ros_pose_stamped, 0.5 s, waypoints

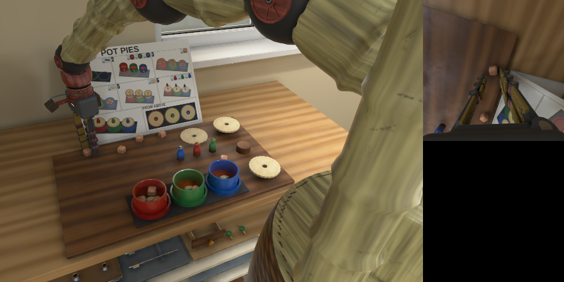R 729 385 43, 1 0 -100, 92 39 0, 33. Base. Camera -113 337 651, 74 -31 -59, -34 -94 6
pose: {position: {x: 0.7291, y: 0.3848, z: 0.0429}, orientation: {x: 0.551, y: 0.835, z: 0.001, w: 0.002}}
gripper: {position: 0.0326}
base: {forward: 0.0000, left: 0.0000, turn_left: 0.000}

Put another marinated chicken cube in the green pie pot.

pose: {position: {x: 0.7292, y: 0.3849, z: 0.0430}, orientation: {x: 0.551, y: 0.835, z: 0.002, w: 0.002}}
gripper: {position: 0.0166}
base: {forward: 0.0002, left: 0.0002, turn_left: 0.000}
